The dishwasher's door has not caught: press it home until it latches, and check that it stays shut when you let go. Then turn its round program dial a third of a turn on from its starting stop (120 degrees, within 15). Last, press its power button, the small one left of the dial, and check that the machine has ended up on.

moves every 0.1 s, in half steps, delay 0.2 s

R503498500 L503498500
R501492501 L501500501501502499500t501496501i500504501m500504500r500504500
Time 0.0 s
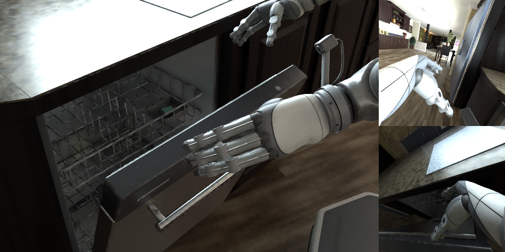C537 R539612493444554437441527576104t509490633i525612635m507613635r489613631e607588585 L509590363421555527549530582104t509510633i525388635m506387635r489387631e601616307

R501482501 L503504503507506496500t501493501i500507501m500507500r500507500
R503468500 L501512504515510492500t501491500i500509500m500510500r500510500
R503452500 L501520504521514487500t502490500i500509500m500510500r500510500
R503452500 L500528506528516480500t502491500i500510500m500510500r500510500
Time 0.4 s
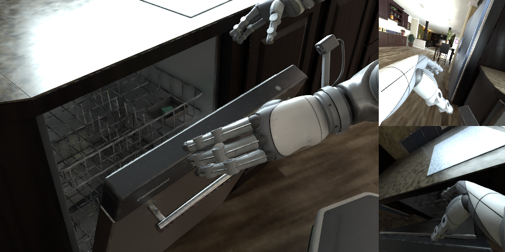C537 R538608493444554437441527576104t509490633i525612635m507613635r489613631e607586585 L509592364424556534553524581091t510502634i525396636m506395635r489394631e601618307

R503464500 L497538508537518472500t502490500i500510500m500510500r500510500
R501480501 L497544511543516467500t502490500i500510500m500511500r500511500
L495546512544512465500t500499500i500498500m500501500r500505500
L495548512543508464500t500488499i500505499m500504499r500505500
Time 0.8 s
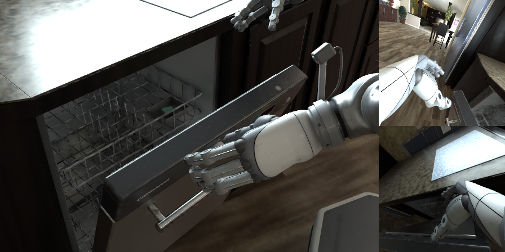C537 R538601493444555437441527576104t509490633i525612635m507613635r489613631e607581585 L509600366440557557565492576065t512490634i525409636m506408635r489408631e602625309

R504498502 L495550512542504460500t500499500i500501500m500502500r500501500
L495550512542498460500t500497500i500503500m500505500r500503500e478522517
L494550514540496461500t499500500i500501500m500500501
L494552514540494461500t501483498i499510499m500503500
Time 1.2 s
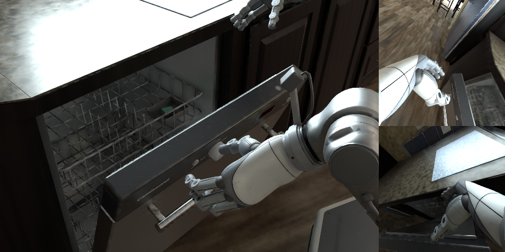C537 R539600493444555437441527576104t509490633i525612635m507613635r489613631e607581585 L508611370458550576558451565058t513485634i525410636m506412635r489412631e599630312

L494550514540492461500t500499500i500501500m500501500
L494550514540488461500t500499500i500503500m500503500
L494550514540486461500t499508501i501498500m501500500
L494550514540486461500m500499500e486542529
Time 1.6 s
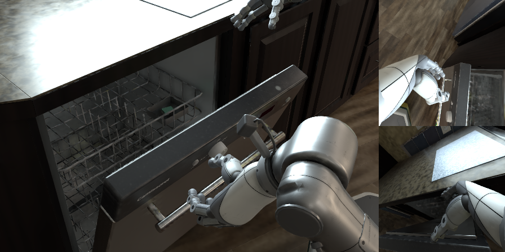C537 R539601493444555437441527576104t509490633i525612635m507613635r489613631e607581585 L506622373465536587535419547050t514480634i524415635m506414635r489413631e596636316

L492548515540484464500m500499500e488546532
L493550517540482464500i500499500e494548532
L495548518541482465500e500550535
L493548519541482465500e501552540
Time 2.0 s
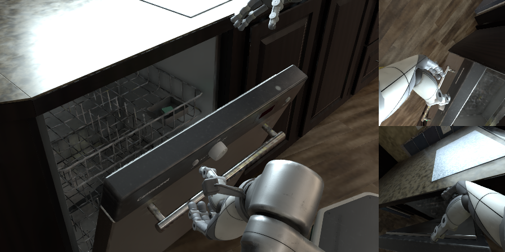C537 R539601493444555437441527576104t509490633i525612635m507613635r489613631e607581585 L504632377462518591505403522054t513484634i525414635m507414635r489413631e594646322

L491546519543480467500
L489546521541478468500
L489546523543478470500
L487544525544478471500
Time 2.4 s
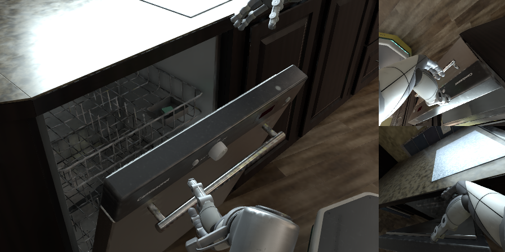C537 R539601493444555437441527576104t509490633i525612635m507613635r489613631e607581585 L501642381451500587479403489054t513484634i525414635m507414635r489413631e596657331

L484540528542476472500
L480538534544476474500e506556567
L474534540545476475500e503556575
L467522544536480481500e492540566
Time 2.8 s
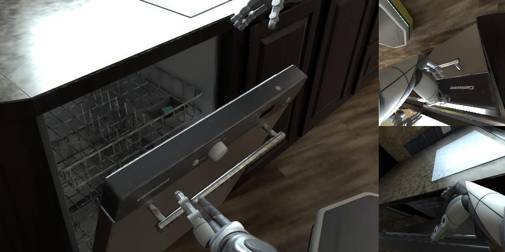C537 R539601493444555437441527576104t509490633i525612635m507613635r489613631e607581585 L497651386436485575465419454054t513484634i525414635m507414635r489413631e598669343

L461504546523486487500e476520551
L462488545510494493500
L465480539502498496500
L463472539497498497500
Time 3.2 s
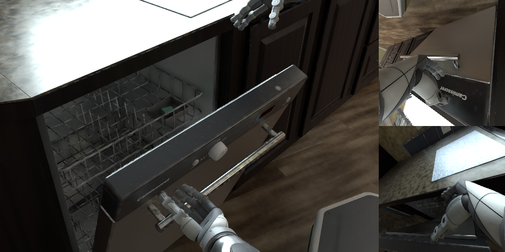C537 R539601493444555437441527576104t509490633i525612635m507613635r489613631e607581585 L488653395426479564462434436054t513484634i525414635m507414635r489413631e594674354

L452468549496500496500t500501500
L442464561494502497500
L436464566494500497500t500503500e422470530
R501498501 L433464569493500495500e420468537
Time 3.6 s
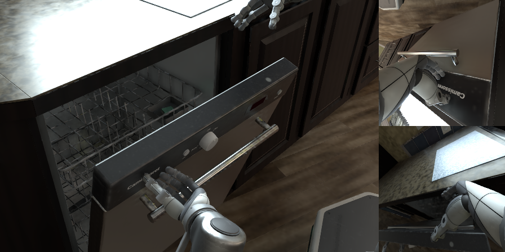C537 R539600493444555437441527576104t509490633i525612635m507613635r489613631e607581585 L478648405426482564461434436053t513483634i525414635m507414635r489413631e584671357

L431466570493500495500
L431470570494500497500t500499500
L431472570496498496500t500499500
L433474569496498496500
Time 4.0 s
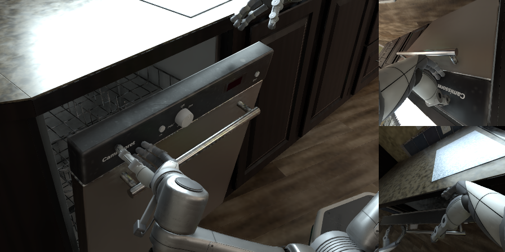C537 R538600493444555437441527576104t509490633i525612635m507613635r489613631e607581585 L464642419426487566458432439055t513485634i525414635m507414634r489413631e568663364

L437478565494498497500m500499502
L448482555494498497500e448462547
L462486542m499499501
L471490531499498499500m499500501
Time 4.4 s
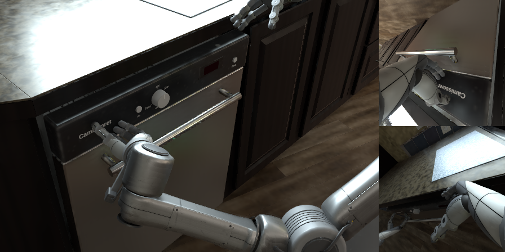C537 R538600493444555437441527576104t509490633i525612635m507613635r489613631e607581585 L451639432425492566456432442055t513484634i525414635m507414635r489413631e555654373

L477490526
L476490527
L476490530501498501500m499500502
L476492530
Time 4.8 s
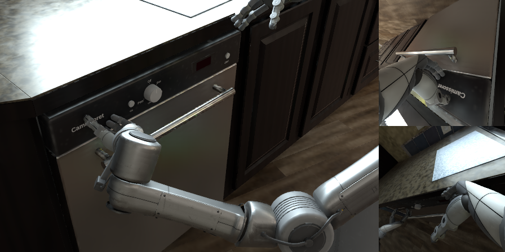C537 R539600493444555437441527576104t509490633i525612635m507613635r489613631e607581585 L447638435425495566454432443055t513484634i525414635m507414635r489413631e551651376

L477492526
hold
Li499499501m499498502
L483492520i499499502
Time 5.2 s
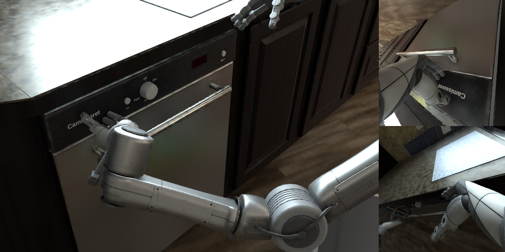C537 R539600493444555437441527576104t509490633i525612635m507613635r489613631e607581585 L445638437426496567453432444054t513484634i525415635m506415635r489413631e549649378

hold
Li500498502m500497503
hold
L483490520
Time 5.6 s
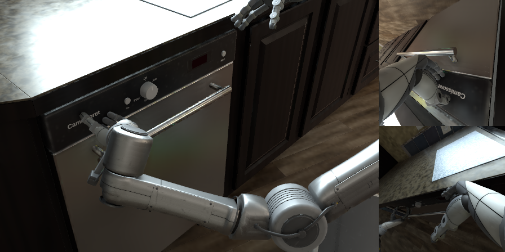C537 R539600493444555437441527576104t509490633i525612635m507613635r489613631e607581585 L445638437426497567452432445053t513484634i524415635m506415635r489413631e549648377

R500502506 Lm500496502
Li500497501
hold
R501500504 Li500497500
hold
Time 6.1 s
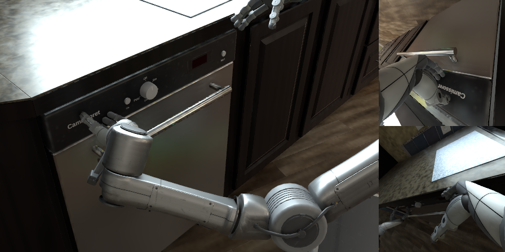C537 R539600493444555437441527576104t509490633i525612635m507613635r489613631e607582585 L445638437426497567452432445054t513484634i525414636m506414635r489413631e548648377

L486492521m500496501
L494492514505494506500m500496502
L504492504507494502500i500497501
L527492494516496491500
L554494489527498479500
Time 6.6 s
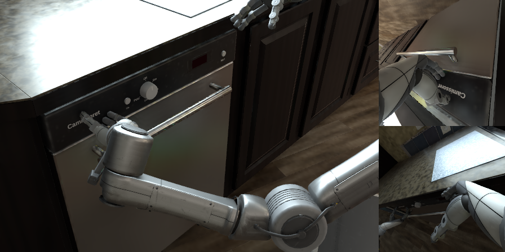C537 R538601494444555437441527576104t509490633i525612635m507613635r489613631e608581585 L446638437426497567452432444055t513484634i525414636m507414635r489413631e549649377

L571496492536500468500i500501500m500500499e541552504
L579496507542504460500i500502499m500503498e541554519
L581498527545506457500e545556532
L581498545545506457500e549556542
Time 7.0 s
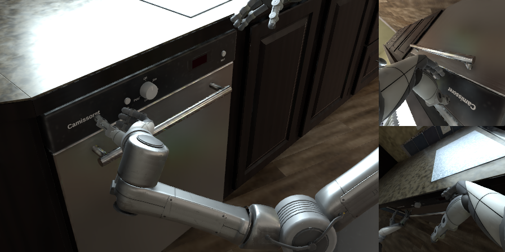C537 R539601493444554437441527576104t509490633i525612635m507613635r489613631e607581585 L459637437425498566440460431056t513484634i525413636m506412636r489413631e557659377

L580498559542506460500e551556554
L579496566539506462500e552554561
R503498503 L566498567534506469500e548544562
L549498563528504477500e538530557
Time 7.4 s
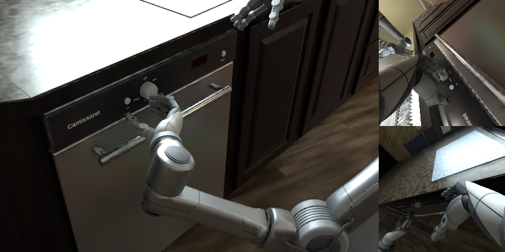C537 R539601493444554437441527576104t509490633i525612635m507613635r489613631e607581585 L476637448427501569431502427055t513484634i525414635m506413635r489413631e568671387

L527498548518504487500e519514542
L508498530507502493500e504504526
L501498513
R501498499
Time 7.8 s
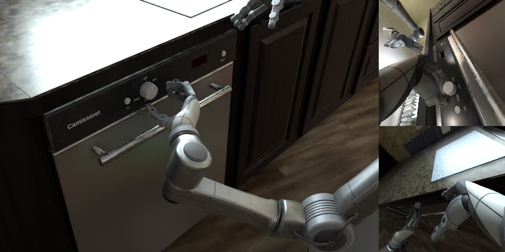C537 R539601494444554437441527576104t509490633i525612635m507613635r489613631e607581585 L482637459429500570431521430055t513484634i525414635m506413635r489413631e574675396

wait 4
L503496500
hold
hold
hold
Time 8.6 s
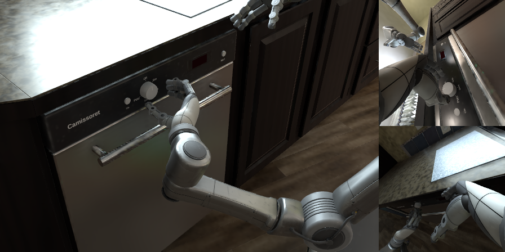C537 R539601494444554437441527576104t509490633i525612635m507613635r489613631e607581585 L482637459429500570431521430055t513484634i525414635m506413635r489413631e574675397

L500494503
L495492507
L489490515
L483490520t500499500i500502500m500501500r500502500
L480494523499500501500t501495500i500505500m500505500r500505500
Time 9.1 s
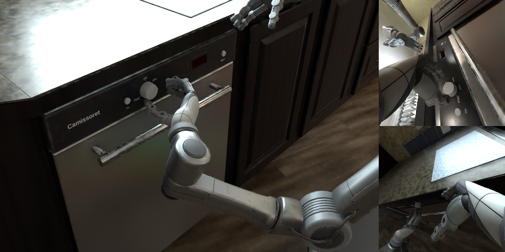C537 R539601494444554437441527576104t509490633i525612635m507613635r489613631e607581585 L481636460429500570431521430055t513484634i525414635m506413635r489413631e572674397

L480496523r500505500
L485496516t501496500i500505500m500505500r500505500
L491498511t501496500i500505500m500505500r500504500
Lr500503500
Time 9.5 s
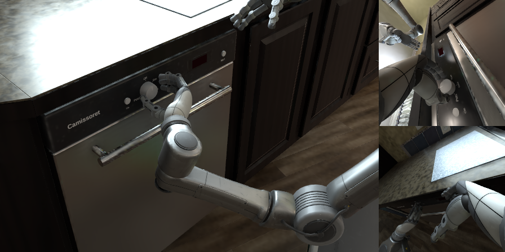C537 R538601494444554437441527576104t509490633i525612635m507613635r489613631e607581585 L477635465429500570431520430046t514480634i525418635m506418635r489418631e568671400

Lt500491499i499504500r500505500
Lt501480496i499509498m500504499
Lt503468490i499516496m500507498r500502500
L501498501499500501500t505458482i498522492m500510496
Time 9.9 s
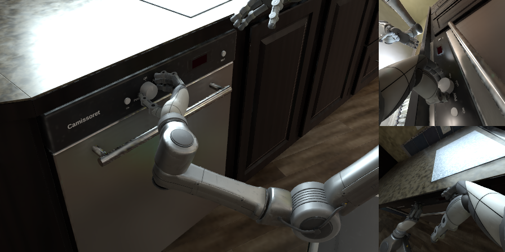C537 R539601494444554437441527576104t509490633i525612635m507613635r489613631e607581585 L476635466429500570431520430038t514477634i524424635m506422635r489424631e568671400

L504498502494500508500t504459483i498522493
L506498503486500515500t505458482i498527491m500510497r500502500
L506498503475500523500t505458482r500504500
L506498503464500535500t505458482
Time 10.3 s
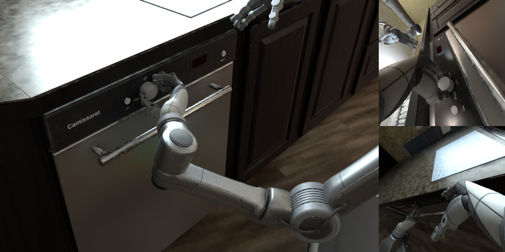C537 R538601494444554437441527576104t509490633i525612635m507613635r489613631e607581585 L475635466428500570431515429031t515473633i525424635m506427633r489425631e567670399

L504500502452500546500t505459482e475478463
L504500502443500554500t504460483i496526491
L501500501440500556500t504461484i496525492m500508497
L501500501440502556500t504462485
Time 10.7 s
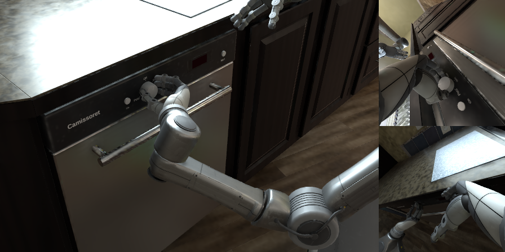C537 R539601494444554437441527576104t509490633i525612635m507613635r489613631e607581585 L476635466428500570432475430031t515473633i527424635m507428634r489429631e563666390

L500500500440500556500t504463486i497524493e474466456
L500498500440500556500t504464486m500508498
L499498499440500556500t503464486
L499498499442500558500t503466487e478466466
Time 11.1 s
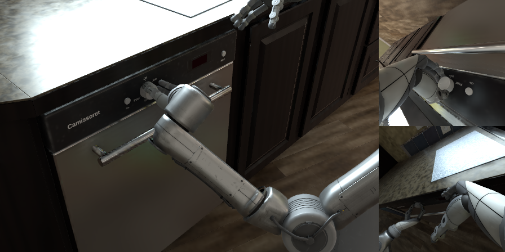C537 R539600494444554437441527576104t509490633i525612635m507613635r489613631e607581585 L476635466428500570455424453031t515472633i525423635m507427634r489429631e557659380

L497496497442500558500t503466487m500509497
L497496497443500557500t503467487
L497494497451500550500t503467488
L496494496458500540500t503468488
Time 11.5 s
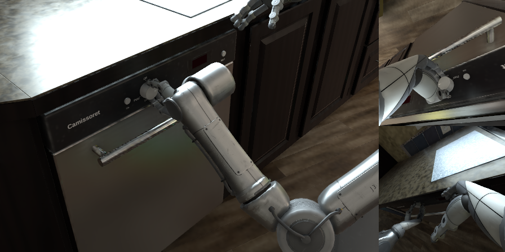C537 R539601494444554437441527576104t509490633i525612635m507613635r489613631e607581585 L476636467429500570493400493031t515471633i525422635m506426634r489429631e553652373

L496492496470498530500t503468488
L496492496483498520500t503468488
L496490496491500511500t503468488
L496490496498500504500t502467488
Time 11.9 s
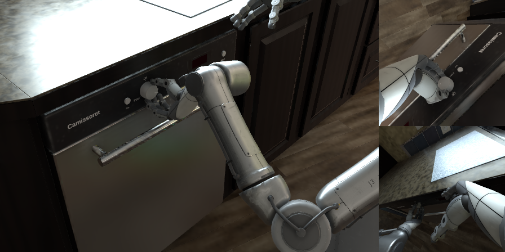C537 R539601494444554437441527576104t509490633i525612635m507613635r489613631e607581585 L476636467429501570519404521031t515472633i525422635m506426634r489429631e551648370

Lt502467488
Lt502467488
Lt502475492i498519495m500507498
Lt500491498i499507499m500503499
